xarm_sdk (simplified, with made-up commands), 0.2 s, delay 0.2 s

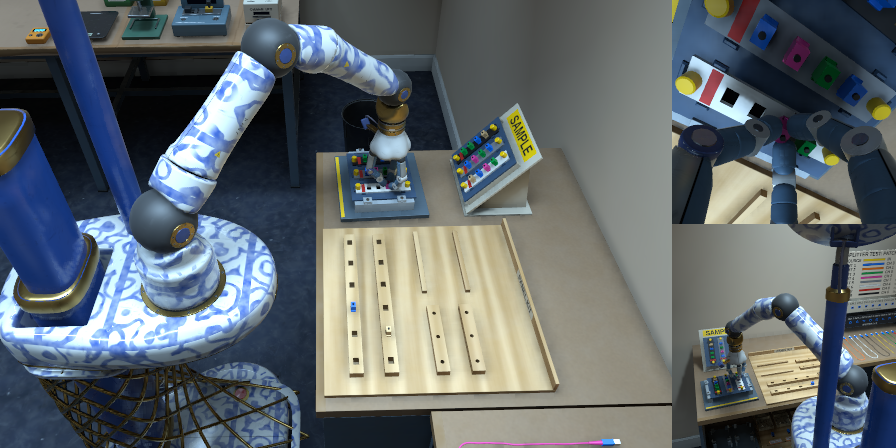R 476 333 66, 1 -2 -100, 100 9 1, 7, tips 0 -10 145, 10 6 146, -12 7 146. Base. Camera 349 -694 962, 0 70 -71, 100 -1 -1
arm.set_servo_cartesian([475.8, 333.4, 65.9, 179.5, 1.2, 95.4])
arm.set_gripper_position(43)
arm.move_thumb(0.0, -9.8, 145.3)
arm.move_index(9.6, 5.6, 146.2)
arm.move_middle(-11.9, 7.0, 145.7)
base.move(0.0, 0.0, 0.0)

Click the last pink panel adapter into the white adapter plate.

arm.set_servo_cartesian([476.3, 332.7, 65.9, 179.7, 1.4, 95.4])
arm.set_gripper_position(0)
arm.move_thumb(0.0, 1.6, 139.2)
arm.move_index(-8.4, -4.4, 135.2)
arm.move_middle(5.2, -3.0, 135.6)
base.move(0.2, -0.2, 0.0)
